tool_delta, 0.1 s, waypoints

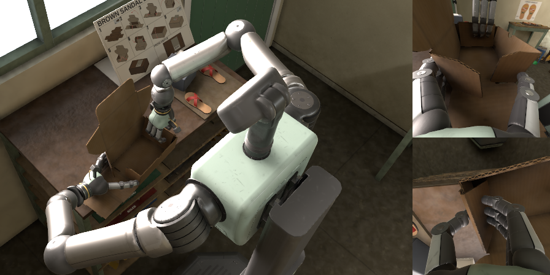R -45 1446 1036, -1 100 0, -70 0 -72, 18, tips 0 -23 144, 23 9 145, 0 13 144, -23 17 145. L -185 1473 891, 69 20 70, 71 0 -70, 126, tips 0 80 143, 23 -78 145, 0 -75 146, -23 -75 146. Base. Camera 2348, 7 81 58, 100 -8 0

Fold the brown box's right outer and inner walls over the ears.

R501501503500500501485t500521491i500492497m500496498r500488496 L501504492501500500500t500512491i500487492m500485491r500485491 B500501500
